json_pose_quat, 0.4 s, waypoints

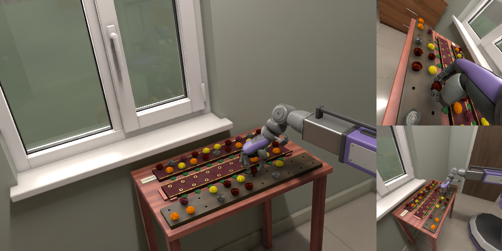R 606 363 48, 0 0 -100, 28 96 0, 21, tips 16 29 122, 24 64 123, 6 65 123, -8 30 74, -17 31 65. Camera -427 711 804, 88 -11 -46, -19 -98 -12
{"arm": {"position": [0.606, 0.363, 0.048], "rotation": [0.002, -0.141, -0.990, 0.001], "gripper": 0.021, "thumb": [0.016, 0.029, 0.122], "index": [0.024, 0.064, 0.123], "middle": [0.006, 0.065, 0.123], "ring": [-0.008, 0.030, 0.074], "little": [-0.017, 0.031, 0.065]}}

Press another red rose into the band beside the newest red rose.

{"arm": {"position": [0.651, 0.372, 0.072], "gripper": 0.006, "thumb": [0.017, 0.041, 0.118], "index": [0.023, 0.058, 0.122], "middle": [0.006, 0.057, 0.121], "ring": [-0.008, 0.029, 0.067], "little": [-0.016, 0.031, 0.059]}}
